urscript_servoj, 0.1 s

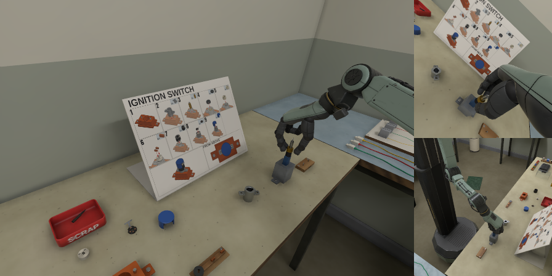R joints 25 9 89 19 -71 -38, 584 -151 127, -6 -2 -100, 98 18 -6, 21, tips 20 36 149, 31 76 150, 8 77 150, -13 49 79. Torso joints 835. Base. Camera 320 458 508, 63 -58 -52, -65 -76 7
servoj([0.4386, 0.1531, 1.5591, 0.3391, -1.2332, -0.6572])
rq_move(208)
set_thumb([0.020, 0.036, 0.149])
set_index([0.031, 0.076, 0.150])
set_middle([0.008, 0.077, 0.150])
set_ring([-0.013, 0.049, 0.079])
set_torso([0.835])
set_base([0.000, 0.000, 0.0000])

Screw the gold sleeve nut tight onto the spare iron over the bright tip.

servoj([0.4824, 0.2264, 1.4606, 0.4760, -1.3488, -0.9777])
rq_move(209)
set_base([0.000, 0.000, -0.0001])
